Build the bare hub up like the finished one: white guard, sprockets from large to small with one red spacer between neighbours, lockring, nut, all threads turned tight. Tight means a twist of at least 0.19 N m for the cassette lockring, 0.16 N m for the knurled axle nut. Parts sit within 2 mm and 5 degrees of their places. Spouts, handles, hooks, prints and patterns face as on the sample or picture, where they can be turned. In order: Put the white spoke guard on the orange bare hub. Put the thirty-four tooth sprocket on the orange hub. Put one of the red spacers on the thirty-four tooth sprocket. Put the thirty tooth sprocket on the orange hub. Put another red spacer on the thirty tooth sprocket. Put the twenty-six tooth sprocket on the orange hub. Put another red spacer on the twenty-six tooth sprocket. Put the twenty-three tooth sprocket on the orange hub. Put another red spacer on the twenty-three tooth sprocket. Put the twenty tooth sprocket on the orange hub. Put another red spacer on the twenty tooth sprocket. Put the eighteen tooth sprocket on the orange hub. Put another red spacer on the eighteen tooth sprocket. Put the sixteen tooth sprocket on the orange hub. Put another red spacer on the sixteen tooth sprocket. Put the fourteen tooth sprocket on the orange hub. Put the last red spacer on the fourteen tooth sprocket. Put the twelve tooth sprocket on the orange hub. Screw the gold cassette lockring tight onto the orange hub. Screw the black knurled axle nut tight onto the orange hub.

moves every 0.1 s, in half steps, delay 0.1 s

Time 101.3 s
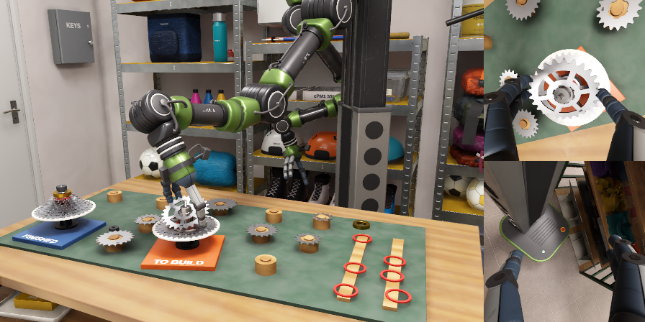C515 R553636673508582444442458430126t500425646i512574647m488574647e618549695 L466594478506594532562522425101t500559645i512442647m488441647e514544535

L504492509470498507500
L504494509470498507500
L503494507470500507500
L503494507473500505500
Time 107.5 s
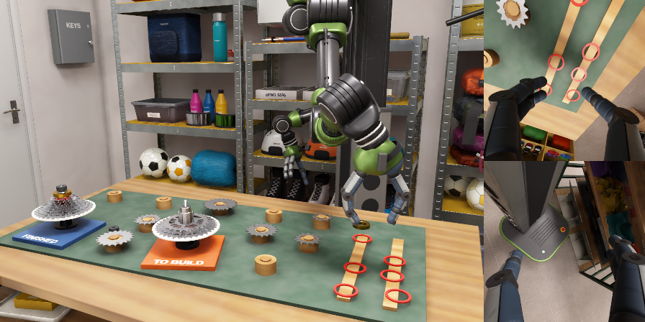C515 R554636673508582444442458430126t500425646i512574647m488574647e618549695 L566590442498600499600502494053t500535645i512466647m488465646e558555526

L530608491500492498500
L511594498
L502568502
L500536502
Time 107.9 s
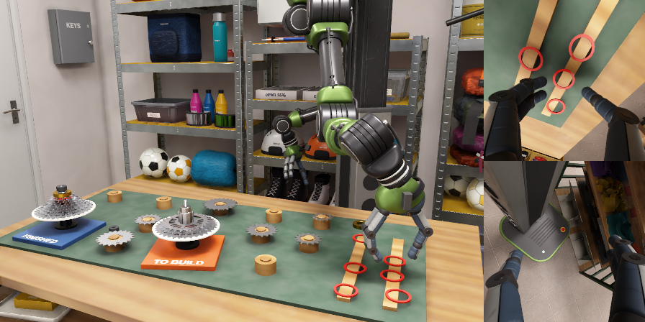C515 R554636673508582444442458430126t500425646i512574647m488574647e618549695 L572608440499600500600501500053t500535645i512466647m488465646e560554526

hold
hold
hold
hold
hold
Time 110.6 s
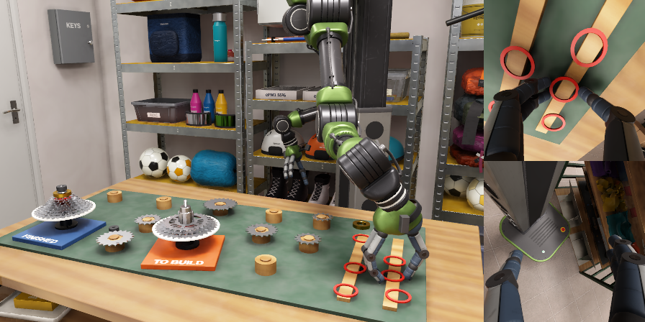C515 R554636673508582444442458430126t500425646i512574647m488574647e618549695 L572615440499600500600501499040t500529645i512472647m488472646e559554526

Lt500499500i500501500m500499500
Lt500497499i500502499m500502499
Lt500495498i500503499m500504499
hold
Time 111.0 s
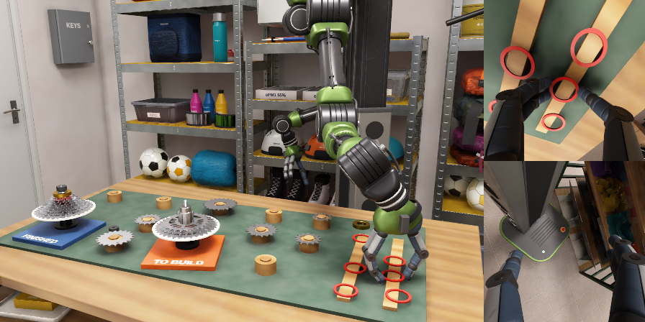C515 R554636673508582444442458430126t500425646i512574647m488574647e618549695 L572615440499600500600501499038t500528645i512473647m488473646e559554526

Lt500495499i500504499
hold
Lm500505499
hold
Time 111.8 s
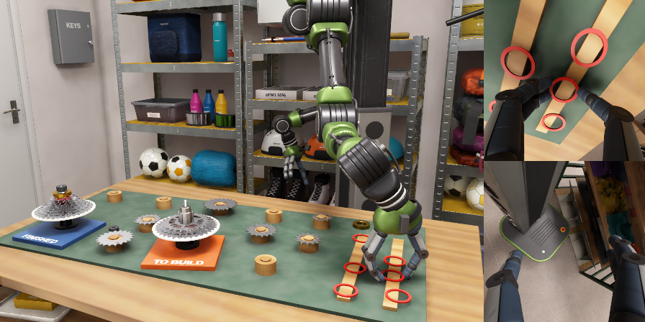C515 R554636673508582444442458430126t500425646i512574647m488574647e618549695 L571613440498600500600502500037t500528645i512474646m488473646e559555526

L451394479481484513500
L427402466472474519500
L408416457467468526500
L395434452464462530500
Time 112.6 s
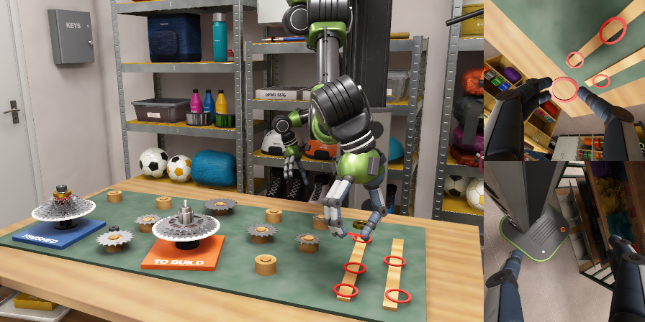C515 R554636673508582444442458430126t500425646i512574647m488574647e618549695 L542585426479590461589534531037t500528645i512474646m488473646e552552524

L394464477478446543500
L401470486482444541500
L406474493488444543500
L410478502492444541500
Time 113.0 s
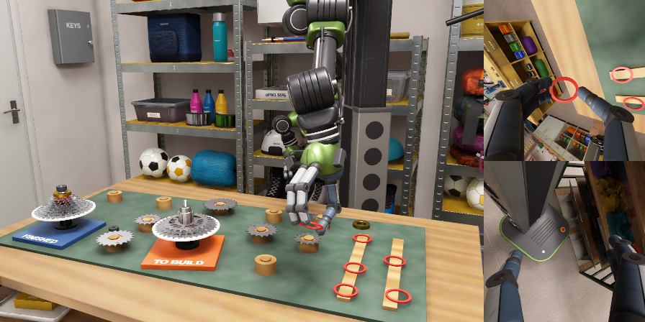C515 R554636673508582444442458430126t500425646i512574647m488574647e618549695 L523579421474577442563559550037t500528645i512474646m488473646e547552525

L415482507497444540500
L420490516503444539500
L424494525507444538500
L427500533514442537500
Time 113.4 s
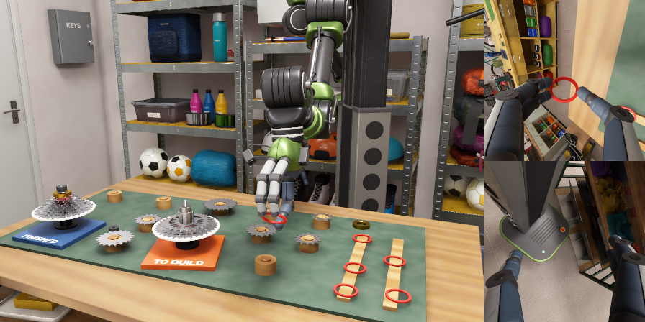C515 R554636673508582444442458430126t500425646i512574647m488574647e618549695 L508576422478570432527571565037t500528645i512474646m488473646e542551526

L429502542516442535500
L430504550522444535500
L432508559525444531500
L433510567531444530500
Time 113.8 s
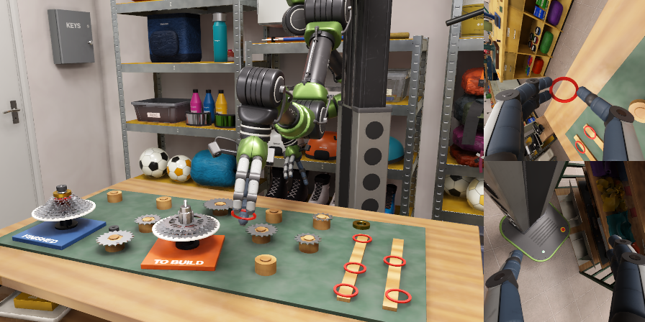C515 R554636673508582444442458430126t500425646i512574647m488574647e618549695 L496577429487574434488565575037t500528645i512474646m488473646e538552528

L434512573534444527500
L436510582538446523500
L436510592543448520500
L437508600546450517500
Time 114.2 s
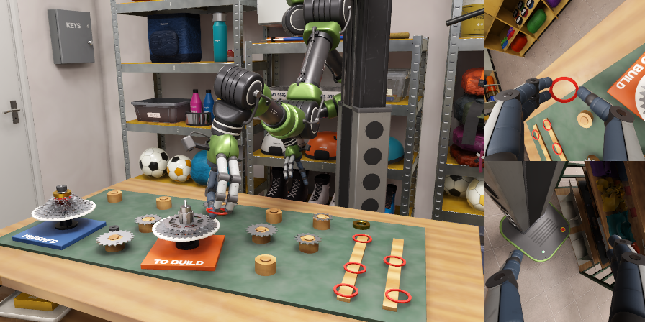C515 R553636673508582444442458430126t500425646i512574647m488574647e618549695 L484580442495585447453545576037t500528645i512474646m488473646e534552530

L438506607548450515500
L439504613551452511500
L442504617553454508500
L449516615552460503500
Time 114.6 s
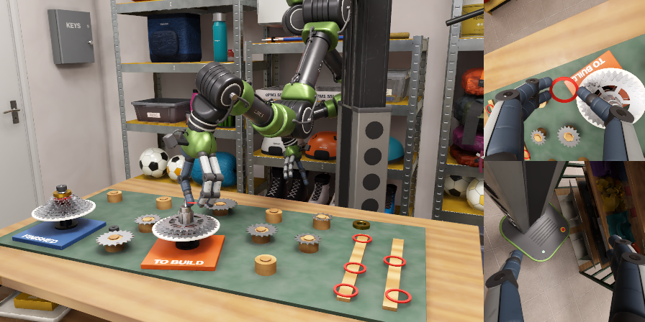C515 R553636673508582444442458430126t500425646i512574647m488574647e618549695 L472581461499596473428518567037t500528645i512474646m488473646e530552533

L457530602547468500500
L473540568533480500500
L488542534
L500530512
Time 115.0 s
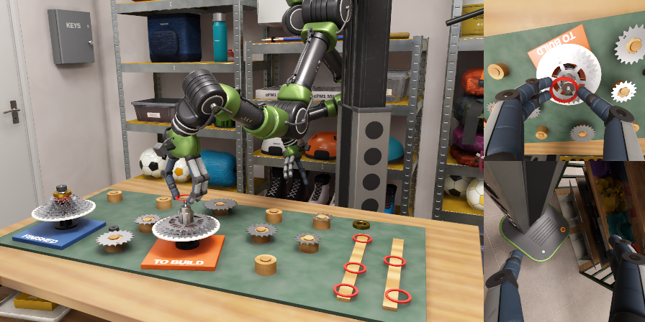C515 R553636673508582444442458430126t500425646i512574647m488574647e618549695 L465587477502600498417502556037t500528645i512474646m488473646e528553536

hold
hold
hold
hold
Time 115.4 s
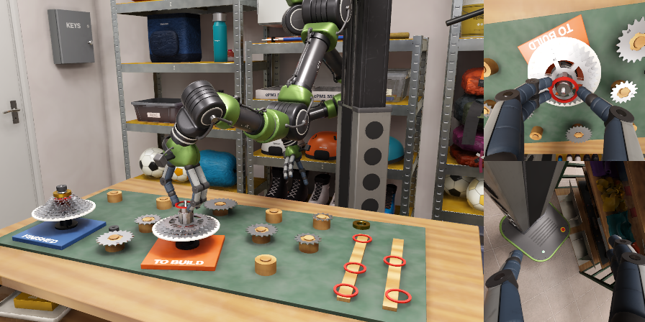C515 R553636673508582444442458430126t500425646i512574647m488574647e618549695 L465590478501600499417501555037t500528645i512474646m488473646e529554536

hold
hold
L504498501
hold
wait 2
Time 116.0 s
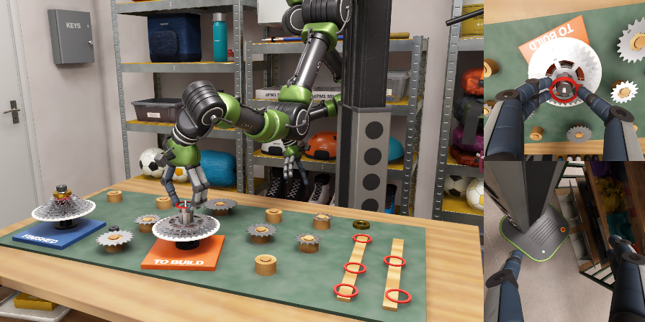C515 R553636673508582444442458430126t500425646i512574647m488574647e618549695 L465590478501600499417501555037t500528645i512474646m488473646e529554536

L502502502
L502508502
L502512502
L502512502
L502508502
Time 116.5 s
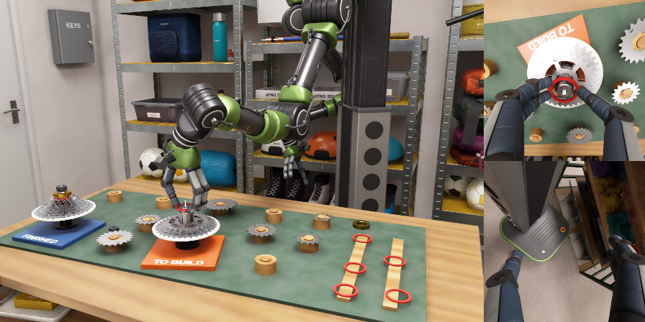C515 R553636673508582444442458430126t500425646i512574647m488574647e618549695 L465592478501600499417501555037t500528645i512474646m488473646e529554537

L501508504
L501506504
L501506504
L502506502
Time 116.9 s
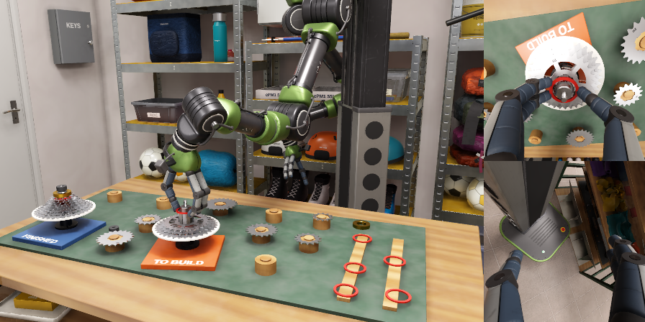C515 R553636673508582444442458430126t500425646i512574647m488574647e618549695 L465594478501600499417501555037t500528645i512474646m488473646e529554537

L502508502
L502512502
L502516502
L502516502
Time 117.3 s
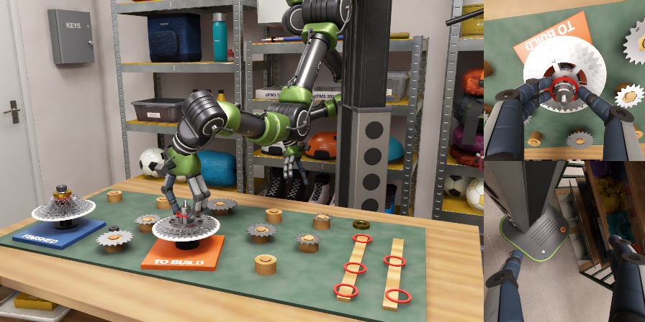C515 R553636673508582444442458430126t500425646i512574647m488574647e618549695 L465596478501600499417501555037t500528645i512474646m488473646e529555537

L502510502t500496499i500503499m500503499
L502504502t500499500i500501500m500501500
L502500502t500501500i500499500m500499500
Lt500502500i500498500m500498500
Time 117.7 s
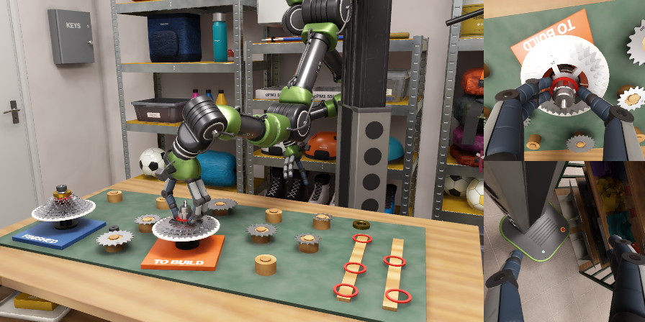C515 R553636673508582444442458430126t500425646i512574647m488574647e618549695 L465598478501600499417501555038t500528645i512473646m488473646e530555538

Lt500503500i500496500m500496500
Lt500504500i500495500m500495500
Lt500506500i500494500m500495500
Lm500496500
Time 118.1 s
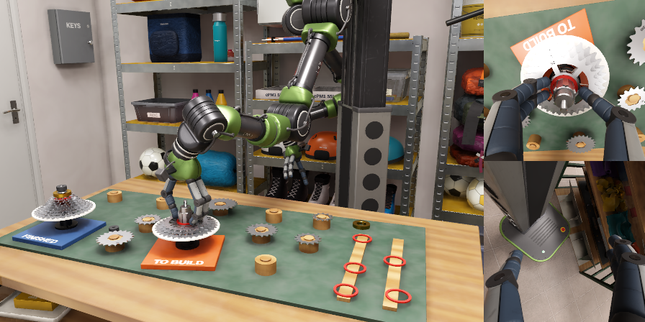C515 R553636673508582444442458430126t500425646i512574647m488574647e618549695 L465598478501600499417501555047t500532645i512469646m488468646e530555538

hold
hold
Li500499500
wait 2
L502490502t500508500i500491500m500491500
L501482504500498500500t500517500i500483500m500483500
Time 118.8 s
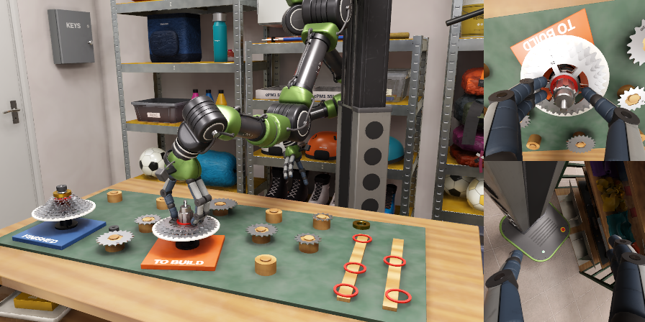C515 R553636673508582444442458430126t500425646i512574647m488574647e618549695 L465598478501600499417501555055t500536645i512465646m488465646e530555538

L504470513500494500500t500522500i500478500m500478500
L507464526500490500500m500483500
L516466548500480500500
L522474569500472500500
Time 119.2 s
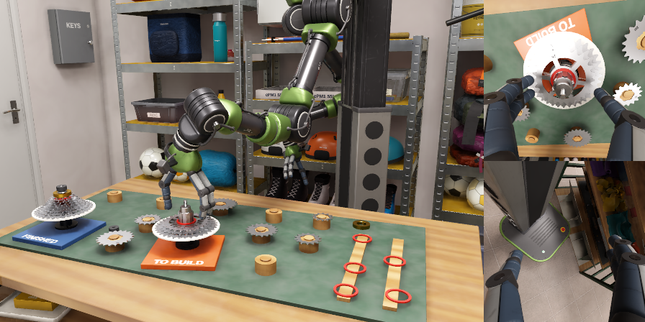C515 R553636673508582444442458430126t500425646i512574647m488574647e618549695 L466592481501600499414501550096t500557645i512444647m488444647e531557540

L527486586500464500500
L528492593500460500500
L529496595500458500500
L527498596500458500500
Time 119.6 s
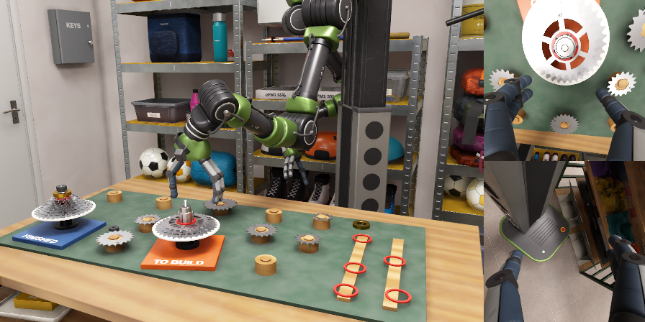C515 R553636673508582444442458430126t500425646i512574647m488574647e618549695 L471591497501600499404501529098t500558645i512443646m488443647e539565554

L529500597500458500500
L527502594500458500500
L529504595500458502500
L529510595500458502500
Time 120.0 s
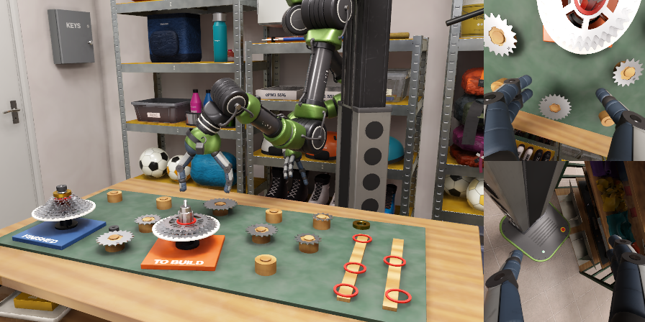C515 R553636673508582444442458430126t500425646i512574647m488574647e618549695 L475591514501600499400501503098t500558645i512443646m488443647e548571568

L529518595500458500500
L527530594502458500500
L525552586502462500500
L521568573500468500500
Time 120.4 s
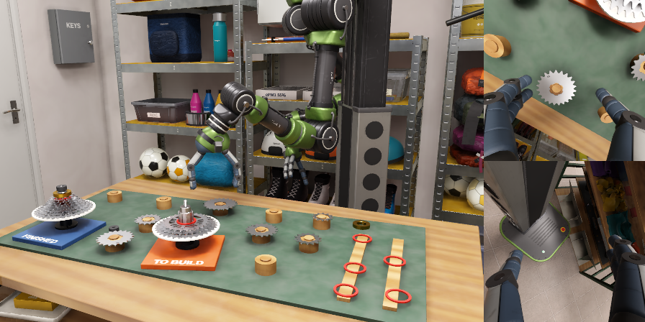C515 R554636673508582444442458430126t500425646i512574647m488574647e618549695 L480596530501600500402501478098t500558645i512443646m488443647e561573581

L516568548500480500500
L507554526500490500500
L502532509500496500500
hold
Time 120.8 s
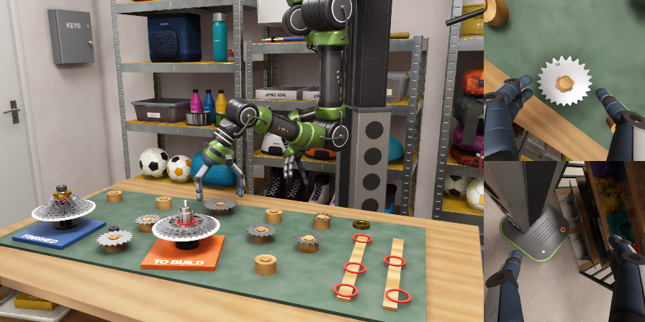C515 R554636673508582444442458430126t500425646i512574647m488574647e618549695 L482606536501600500405501469098t500558645i512443646m488443647e568573586

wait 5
L500500500
hold
hold
L498508500
L498518498
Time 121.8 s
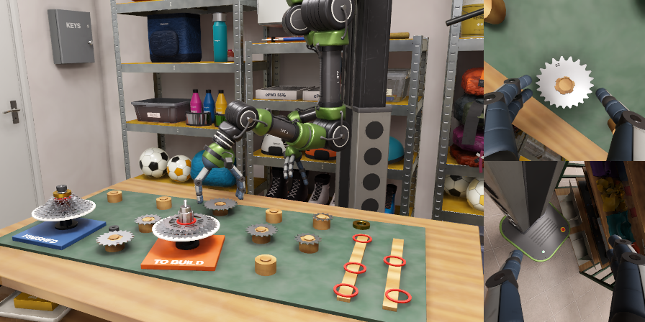C515 R554636673508582444442458430126t500425646i512574647m488574647e618549695 L482607536501600500405501469098t500558645i512443646m488443647e568573586

L500522500
L500522500
L500516500
L500510500
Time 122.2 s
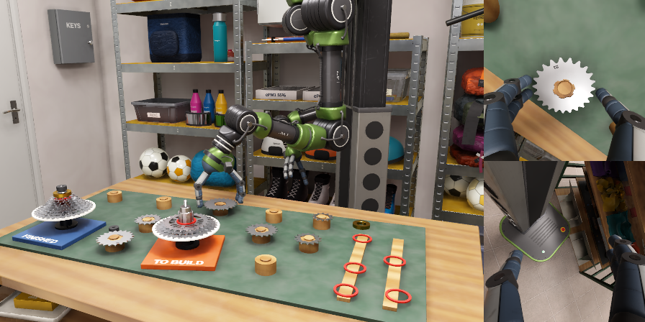C515 R554636673508582444442458430126t500425646i512574647m488574647e618549695 L481611536501600500405501469098t500558645i512443646m488443647e569573587

hold
hold
hold
Lt500494500i500505500m500508500
Lm500510500
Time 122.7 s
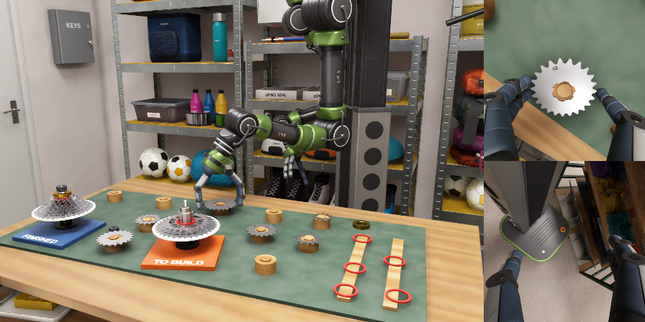C515 R554636673508582444442458430126t500425646i512574647m488574647e618549695 L481611536501600500405501469097t500558645i512444646m488444647e569573587

Li500505500m500505500
Lt500499500i500506500m500498500
Lm500498500
Lt500497500i500501500m500502500
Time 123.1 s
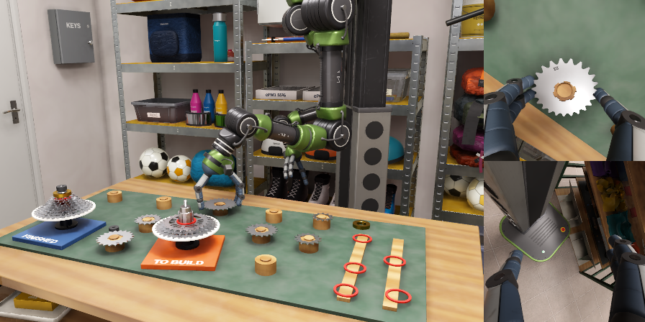C515 R554636673508582444442458430126t500425646i512574647m488574647e618549695 L481611536501600500405501469090t500555645i512448646m488447647e569573587

Lt500493500i500503500m500506500
Lt500491501i500505501m500507501
Li500506501
Lt500492501i500507501m500507501
Lm500507500
hold
Lt500492500
hold
L502492498
L503480494
L502452488500502500500
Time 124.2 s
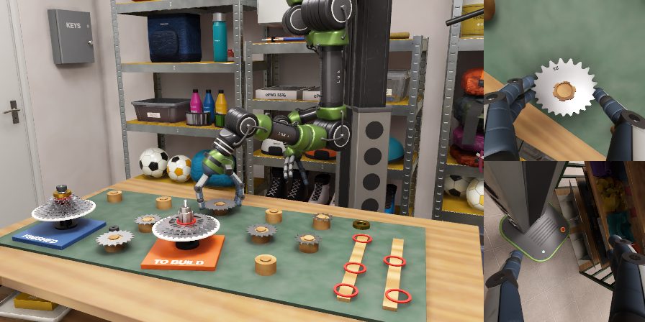C515 R554636673508582444442458430126t500425646i512574647m488574647e618549695 L482611536501600500405501469087t500553645i512448647m488448647e569573587

L499416484500504500500
L492394468500512500500
L483392446500522500500
L476408420500532500500
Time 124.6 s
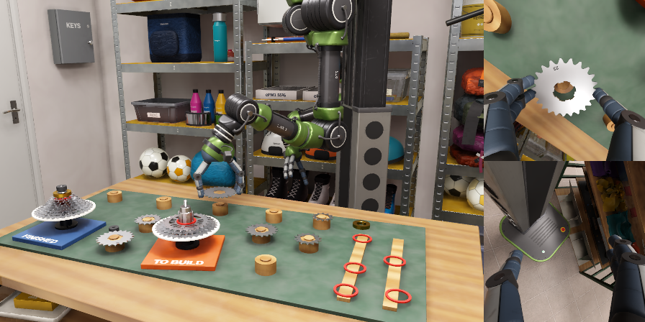C515 R554636673508582444442458430126t500425646i512574647m488574647e618549695 L481597532501600500404501473087t500553645i512448647m488448647e561573581

L471432401500540500500
L469456391500544500500
L468474388500546500500
L466486388500546500500
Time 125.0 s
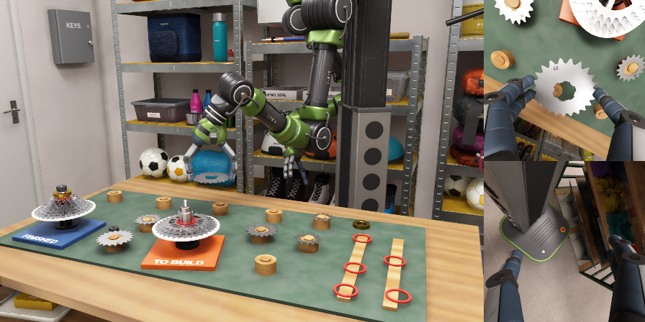C515 R553636673508582444442458430126t500425646i512574647m488574647e618549695 L476586515501600500400501497087t500553645i512448647m488448647e546570566

L468492388500546500500
L468496388500546500500
L467498390500546500500
L468500397500544502500
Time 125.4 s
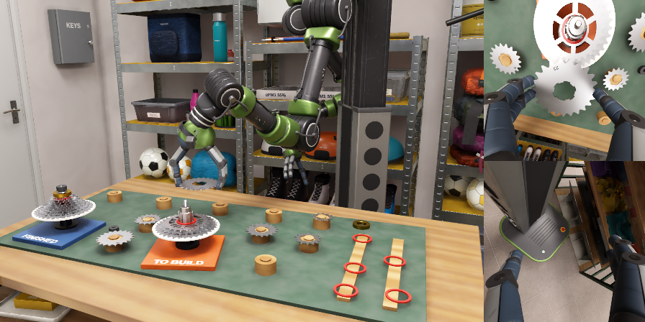C515 R553636673508582444442458430126t500425646i512574647m488574647e618549695 L470585495501600500403501525087t500553645i512448647m488448647e535563549

L473506406500540502500
L481516427500530502500
L489528459
L496530487498506500500
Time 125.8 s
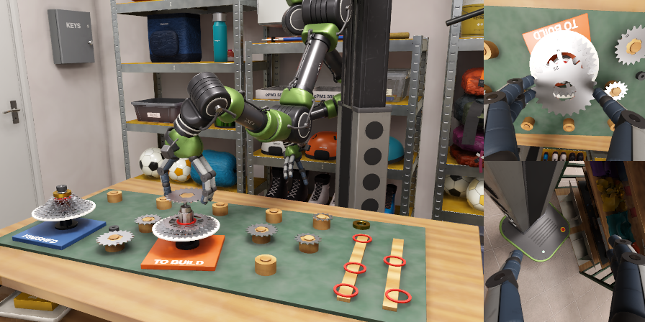C515 R553636673508582444442458430126t500425646i512574647m488574647e618549695 L465587478501600501411500546087t500553645i512448647m488448647e529554537

hold
hold
hold
hold
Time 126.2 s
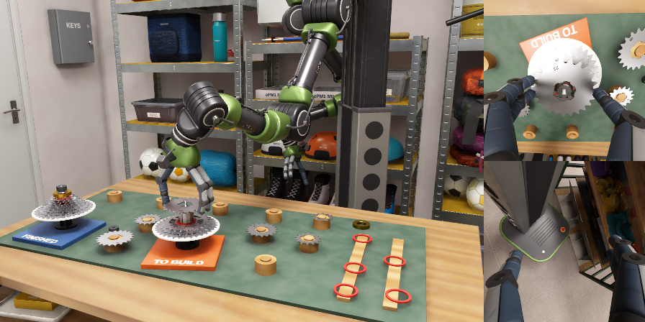C515 R553636673508582444442458430126t500425646i512574647m488574647e618549695 L465590478501600500412501547087t500553645i512448647m488448647e529555537

hold
hold
L503496505
hold
hold
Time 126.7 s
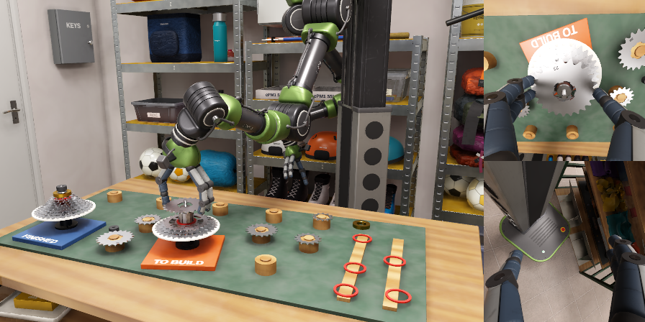C515 R553636673508582444442458430126t500425646i512574647m488574647e618549695 L465591478501600500412501547087t500553645i512448647m488448647e530555537

hold
hold
L502504502
L502508502
L504512503
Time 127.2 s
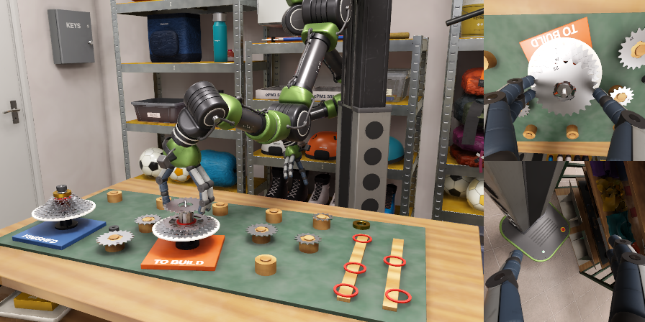C515 R553636673508582444442458430126t500425646i512574647m488574647e618549695 L465591478501600500412501547087t500553645i512448647m488448647e530555538

L502510502
L502508502
L502506502
L502506502
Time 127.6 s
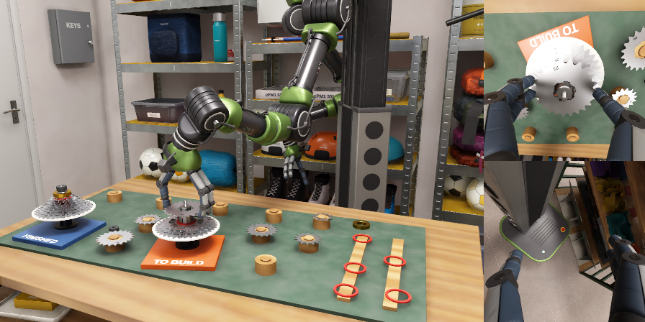C515 R553636673508582444442458430126t500425646i512574647m488574647e618549695 L465593478501600500412501547087t500553645i512448647m488448647e530555538

L502506502
L502506502
L502506502
L502512502
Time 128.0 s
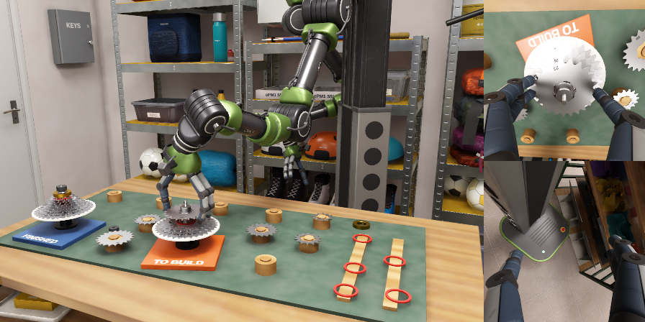C515 R553636673508582444442458430126t500425646i512574647m488574647e618549695 L465595478501600500412501547087t500553645i512448647m488448647e530556538

L502518502t500494500i500505500m500505500
L502516502t500498500i500502500m500502500
Lt500501500i500499500m500499500
Lt500502500i500498500m500498500
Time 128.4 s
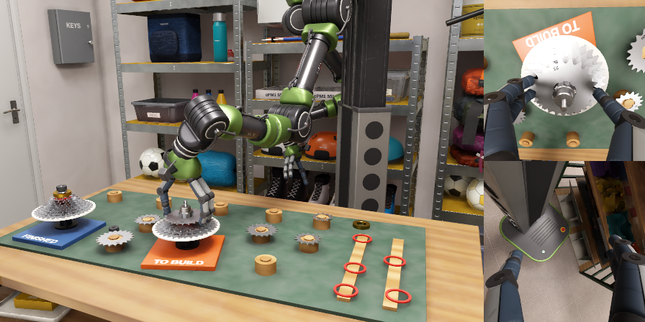C515 R553636673508582444442458430126t500425646i512574647m488574647e618549695 L465598478501600500412501547089t500553645i512448647m488448647e530556539

Lt500503500i500496500m500496500
Lt500504500i500496500m500496500
Lt500504500
hold
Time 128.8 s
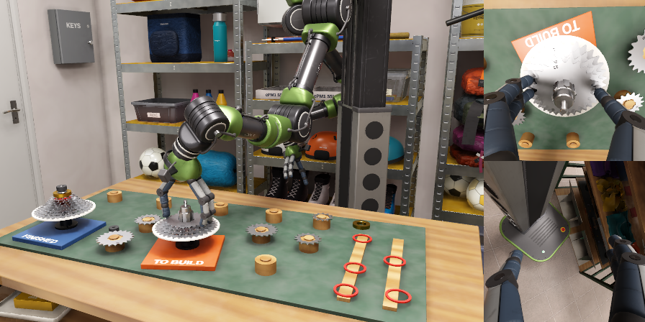C515 R553636673508582444442458430126t500425646i512574647m488574647e618549695 L465598478501600500412501547096t500557645i512444647m488444647e530556539

hold
hold
L502466502
L506434499
L527412487500498502500
